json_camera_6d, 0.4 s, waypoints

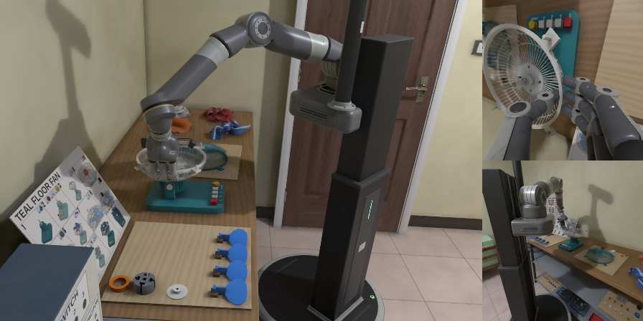R -247 38 1378, -5 66 75, -1 75 -66, 5, tips 0 -16 176, 30 9 177, 0 12 178, -30 8 177. Base. Camera 805, 6 -91 -42
{"arm": {"position": [-0.247, 0.038, 1.378], "rotation": [0.999, 0.035, 0.031, -0.006, 0.751, -0.660], "gripper": 0.005, "thumb": [0.000, -0.016, 0.176], "index": [0.030, 0.009, 0.177], "middle": [0.000, 0.012, 0.178], "ring": [-0.030, 0.008, 0.177]}, "base": [0.000, 0.000, 0.000]}

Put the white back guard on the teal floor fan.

{"arm": {"position": [-0.246, 0.025, 1.373], "rotation": [0.999, 0.036, 0.026, -0.010, 0.748, -0.664], "gripper": 0.047, "thumb": [0.000, -0.041, 0.176], "index": [0.030, 0.033, 0.178], "middle": [0.000, 0.035, 0.178], "ring": [-0.030, 0.037, 0.178]}, "base": [0.000, 0.000, 0.000]}
